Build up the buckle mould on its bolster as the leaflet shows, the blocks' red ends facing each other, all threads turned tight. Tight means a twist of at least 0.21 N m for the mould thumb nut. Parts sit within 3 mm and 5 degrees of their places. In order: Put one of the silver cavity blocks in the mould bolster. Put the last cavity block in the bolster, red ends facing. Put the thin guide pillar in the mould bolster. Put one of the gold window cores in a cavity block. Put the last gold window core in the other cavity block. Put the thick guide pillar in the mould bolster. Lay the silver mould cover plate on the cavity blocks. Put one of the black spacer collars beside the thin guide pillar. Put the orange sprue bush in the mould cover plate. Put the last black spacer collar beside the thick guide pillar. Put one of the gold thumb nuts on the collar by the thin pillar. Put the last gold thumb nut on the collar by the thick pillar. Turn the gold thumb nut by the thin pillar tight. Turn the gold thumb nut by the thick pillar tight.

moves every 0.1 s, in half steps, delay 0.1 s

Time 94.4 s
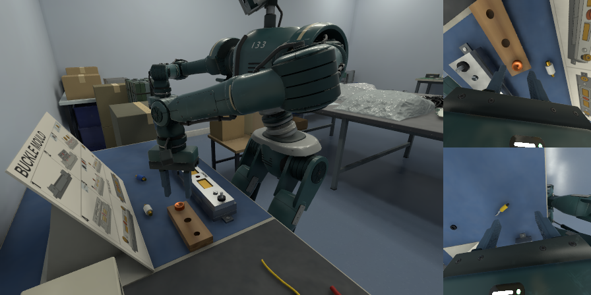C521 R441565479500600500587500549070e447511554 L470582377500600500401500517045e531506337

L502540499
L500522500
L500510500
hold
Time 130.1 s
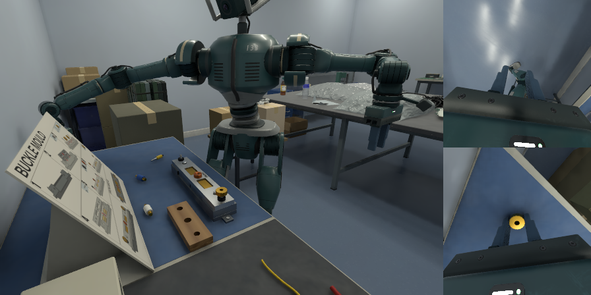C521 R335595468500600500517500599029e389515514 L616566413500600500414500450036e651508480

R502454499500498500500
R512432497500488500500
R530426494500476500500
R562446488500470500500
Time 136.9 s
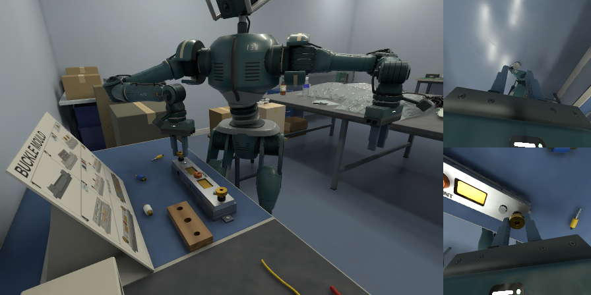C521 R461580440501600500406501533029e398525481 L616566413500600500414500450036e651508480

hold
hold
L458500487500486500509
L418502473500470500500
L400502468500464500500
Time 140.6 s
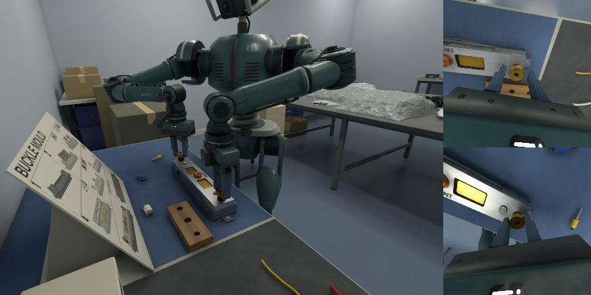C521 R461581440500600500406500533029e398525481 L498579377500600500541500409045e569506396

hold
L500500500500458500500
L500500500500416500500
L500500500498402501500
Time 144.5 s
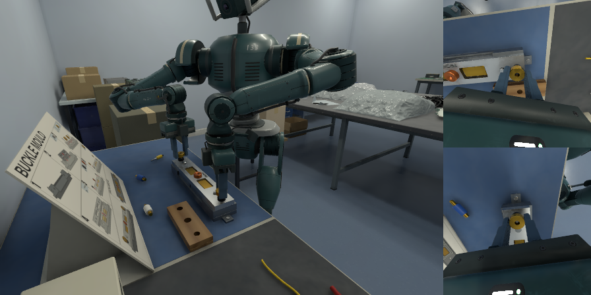C521 R462581440500600500584500554029e401535484 L498579377499600500508501400029e569507396

R496502500502596499500 L502502499499610498500e493494499
R496502500500596500500e507514506 L502502499499610498500
R496502500500596500500 L502502499499610498500
R496502500502598499500e499500503 L502502499499612498500
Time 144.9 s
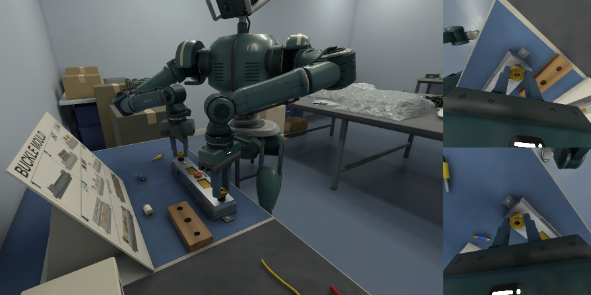C521 R462581440500600500599500486029e403539485 L498579377499600500432500426029e569506396

R496502500502598499500 L502502499499612498500
R496502500501598502500e501502502 L502502499501610497500
R496502500501596502500e497492499 L502502499501610497500
R496502500501596502500 L502502499499610498500
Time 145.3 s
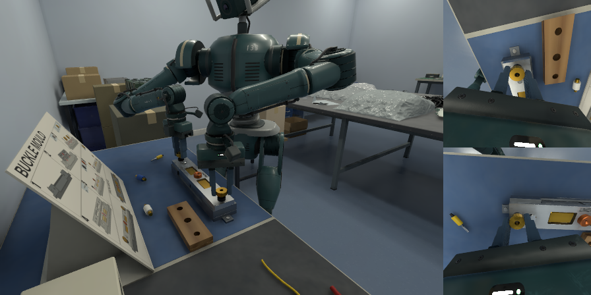C521 R462581440500600500565500424029e403540485 L498579377499600500400499500029e569507396

R496502500501596502500 L502502499499610498500
R496502500501596502500e509516505 L502502499499610498500
R496502500503592501500 L502502499499604498500
R496502500503564501500 L502502499499572498500
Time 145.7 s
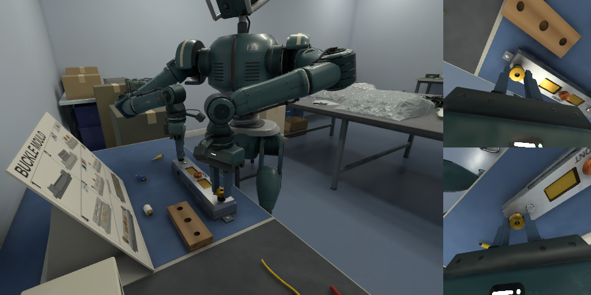C521 R462581440500600499501499400028e404542486 L498579377499600500432499573029e569507396

R496502500501532502510 L502502499499534498510
L502502499499512498509
hold
R502500499
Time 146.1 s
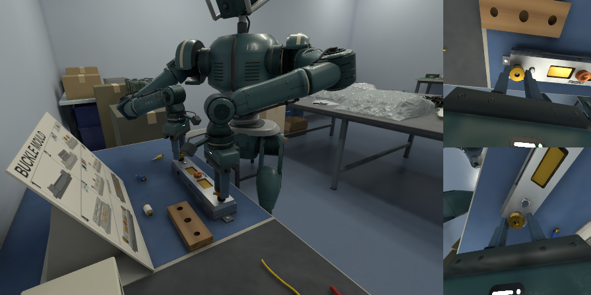C521 R461581440500600500471500404039e405544487 L498579377499600500461499592029e569507396

hold
hold
hold
hold
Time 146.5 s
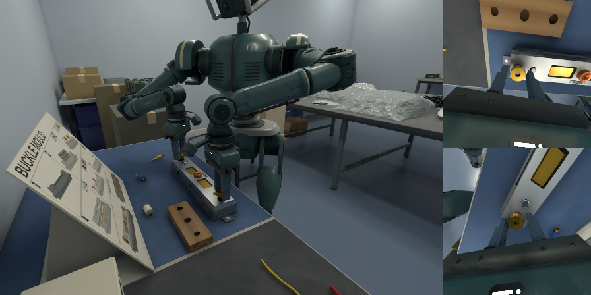C521 R461581440500600500471500404039e405544487 L498580377500600500461500592038e569507396

hold
R500500500500458500500 L498498501500456500500
R500500500500414500500 L498498501500414500500
R500500500500396500500 L500500500500398500500
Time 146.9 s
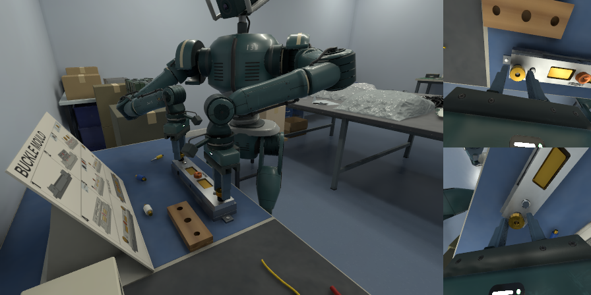C521 R461581440500600500482500402039e405543486 L498579377500600500450500587038e569507396

R500500500499396498500 L500502500500396500500
R500500500502396499500 L500500500498396501500
R500500500500396500500e489474489 L500500500498396501500
R500500500500396500500 L500500500500398500500e500494500
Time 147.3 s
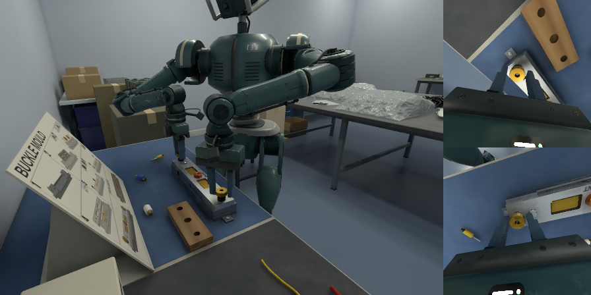C521 R461581440500600500556500417039e402539485 L498579377500600500404500527038e569507396

R501500502500396500500 L500500500500398500500
R500500500500396500500 L500498500498396501500
R500500500500394500500 L500500500498396501500
R500500500500394500500 L500500500498396501500
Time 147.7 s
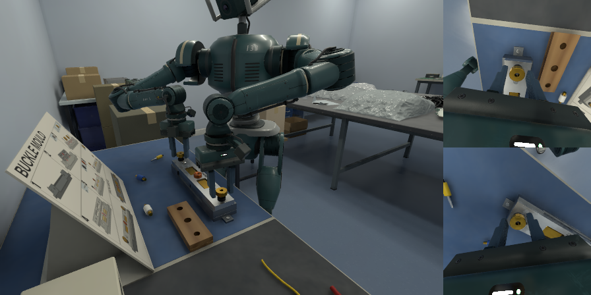C521 R461581440500600500598500481039e400534483 L498579377500600500412500453038e569507396

R500500500499396498500 L500500500500396500500
R500500500500396500500e493476494 L500500500501396502500
R502500499500396500500 L500500500499396503500
R502500499500396500500 L500500500498398501500
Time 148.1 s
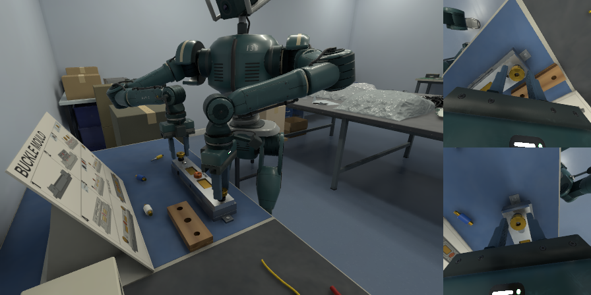C521 R461581440500600500583500556039e399530483 L498579377500600500470500404038e569507396

R500500500500396500500 L500502500500398500500
R500500500500396500500 L500500500500398500500
R500500500500396500500 L500500500498396501500e500496500
R500500500500396500500 L500500500498396501500
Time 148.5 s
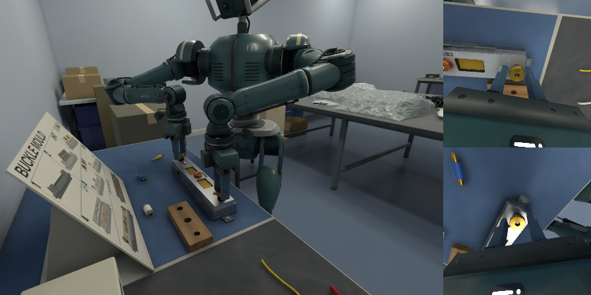C521 R461581440500600500520500598039e398527481 L498579377500600500545500411038e569507396

R500498500500396500500 L500500500500396500500
R500500500499396498500 L500500500500398500500
R500500500499394498500 L500500500498398501500
R500500500500394500500 L500500500498396501500e500494500
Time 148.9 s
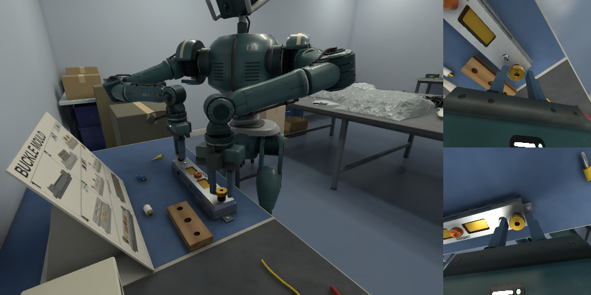C521 R461581440500600500445500584039e398524480 L498579377500600500595500468038e569507396

R500500500498396501500 L500500500500396500500
R500500500499396498500 L500500500500398500500
R500500500500396500500e497480493 L500500500500398500500
R500500500500396500500 L500500500498398501500
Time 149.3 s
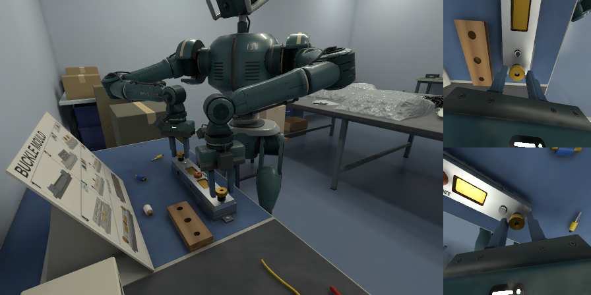C521 R461581440500600500402500520039e397521480 L498579377500600500590500543038e569507396

R500500500500404500500 L500500500498404501500
R500500500500440500500 L500500500500438500500
hold
R500500500499496498500
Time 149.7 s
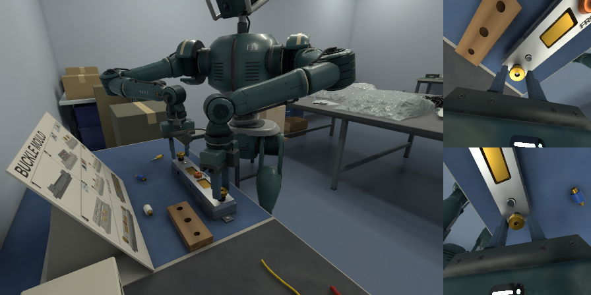C521 R461581440500600500410500457039e397518478 L498579377500600500546500589038e569507396

R500500500499500498461 L500500500500500500462
hold
hold
hold
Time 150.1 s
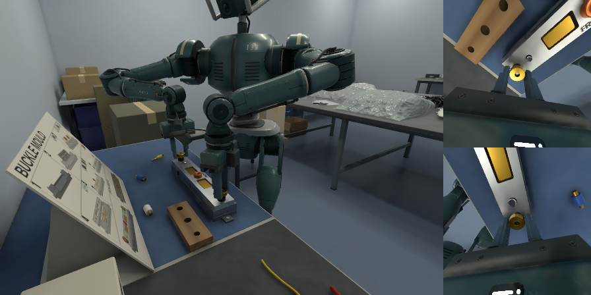C521 R461581440501600500410501456029e397518479 L498579377500600500545500590030e569507396

hold
hold
R500500500501544502500 L500500500500544500500
R499500498501588502500 L500500500500586500500
R497500499500604500500 L500500500500600500500
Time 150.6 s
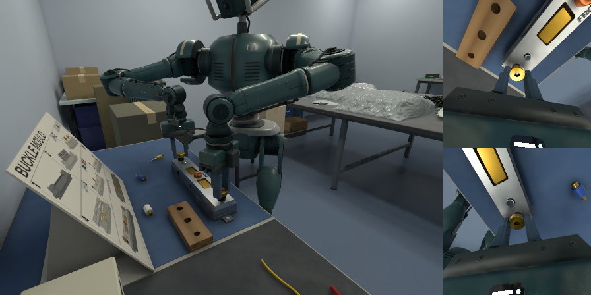C521 R461581440500600500403500477029e397518479 L498579377500600500563500577029e569507396

R497500499500604500500 L500500500502602499500
R497500499501606502500 L500500500502602499500e500494500
R497500499501606502500 L500500500502602499500
R497498499501606502500e501508502 L500500500501602497500
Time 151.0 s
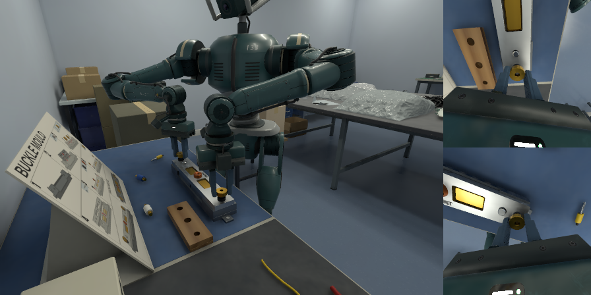C521 R461581440500600500415500552029e397522480 L498579377500600500599500513029e569507396

R497498499501606502500 L500500500499602498500
R497498499501606502500 L500500500500602500500
R497498499501608502500 L502500499501604497500
R497498499503608501500 L502500499501604497500
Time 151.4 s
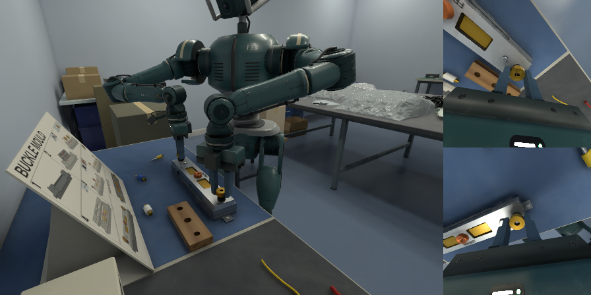C521 R462581440500600499477501597029e398524481 L498579377499600500580501441029e569507396

R496498500503606501500 L502500499499602498500
R496498500501606502500 L502500499500602500500
R496498500501606502500 L502500499500602500500
R496498500503606501500e503510503 L502500499499602498500
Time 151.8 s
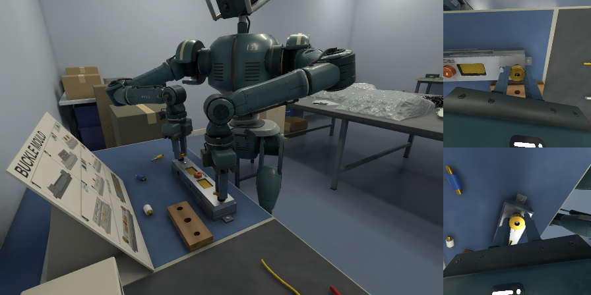C521 R462581440500600499553500585028e399528482 L498579377499600500517500401029e569507396

R496498500503606501500 L502500499501602497500
R496498502501606502500 L502500499501602497500
R496498502500606500500 L502500499501602497500
R496498502502606499500 L502500499502602499500
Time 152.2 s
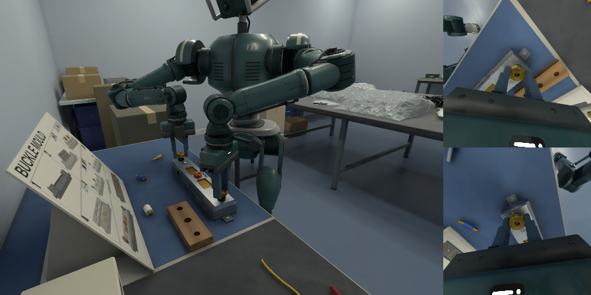C521 R462581440500600500598500522028e400532483 L498580377500600500444500417029e569507396

R496498502503606501500 L502500499502602499500
R498498501502606499500e503512503 L502500499501602497500
R497498499500606500500 L501500497499602498500e500494500
R496498500500604500500 L501500497499602498500
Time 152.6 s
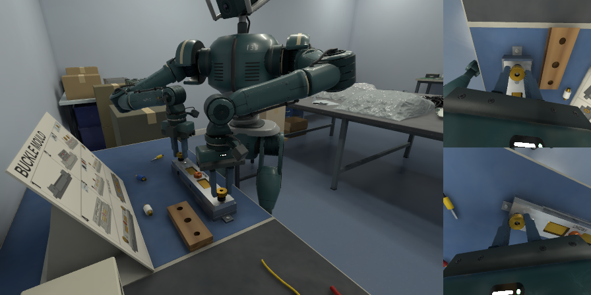C521 R462581440500600500584500445028e401535484 L498580377499600500402499479029e569508396

R496498500500606500500 L501500497499602498500
R496498500501606502500 L501500497499602498500
R497498499501606502500 L501500497499602498500
R497498499501606502500 L501500497499602498500
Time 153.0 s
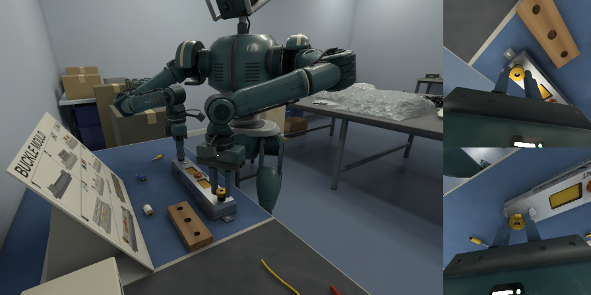C521 R462581440500600500521500402028e403540485 L498580377499600500415499553029e569507396

R497498499501600502500 L499500498499596498500
R497498499500568500500 L499500498499566498500
R497496499500534500510 L499500498499532498510
L499500498499512498509
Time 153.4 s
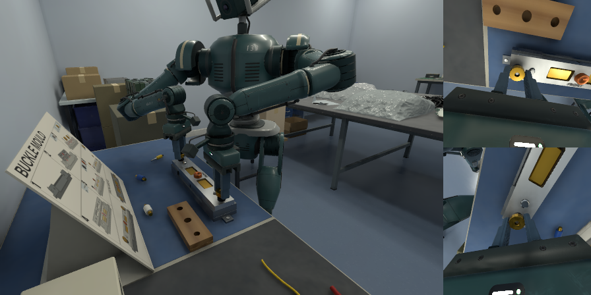C521 R462581440501600500461500408028e405545487 L498580377499600501458499591029e569508396

hold
R500500500500500500500
L501500502
hold
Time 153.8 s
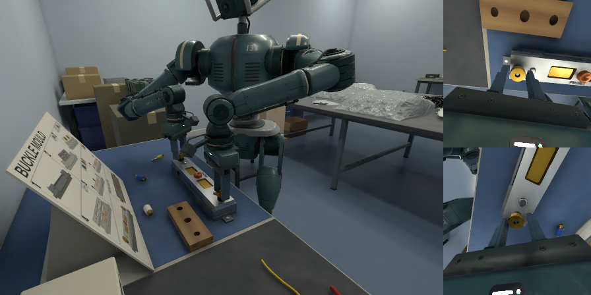C521 R461581440500600500459500409038e405545487 L498580377500600500461500592038e569507396

hold
hold
R501500502500456500500e492484497 L500500500500456500500
R501500502500410500500 L500500500498414501500
R500500500500394500500 L500502500498398501500
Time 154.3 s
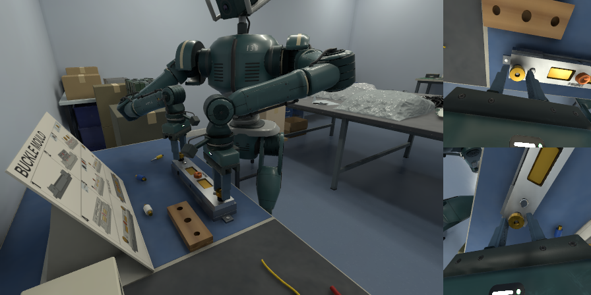C521 R461581440500600500471500404038e405544487 L498580377500600500449500586038e569507396

R500500500500394500500 L500502500500398500500
R500500500500394500500 L500500500500396500500e496494500
R500500500500394500500 L500498500498396501500
R500500500500394500500 L500498500498398501500
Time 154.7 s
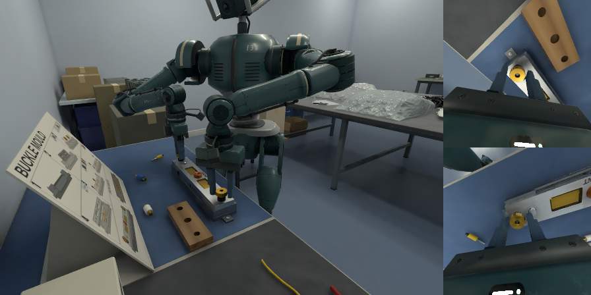C521 R461581440500600500548500412038e402539485 L498580377500600500404500527038e568507396

R500500500500394500500e491476493 L500500500499398503500
R500500500500394500500 L500500500499398503500
R500500500500394500500 L500500500500396500500
R500500500500394500500 L500500500500396500500
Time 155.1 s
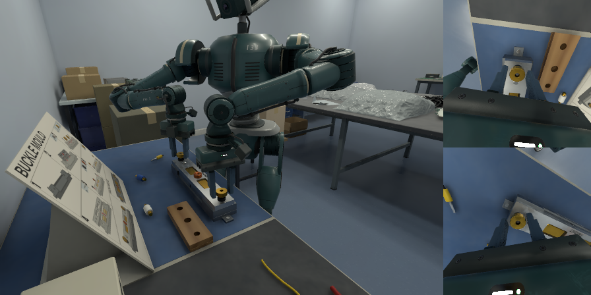C521 R461581440500600500596500473038e401534484 L498580377500600500412500452038e569507396

R500498500499392498500 L500500500498398501500
R500500500500392500500 L500500500498398501500
R500500500500394500500 L500500500500398500500
R502500499500394500500e494478492 L500500500500396500500e500496500
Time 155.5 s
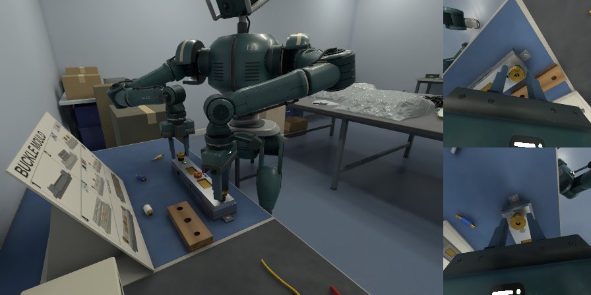C521 R461581440500600500586500550038e399531483 L498580377500600500470500405038e569507396

R500500500500394500500 L500500500498396501500
R500500500500394500500 L500500500498398501500
R500500500500394500500 L500500500498398501500
R500500500499392498500 L500500500498396501500
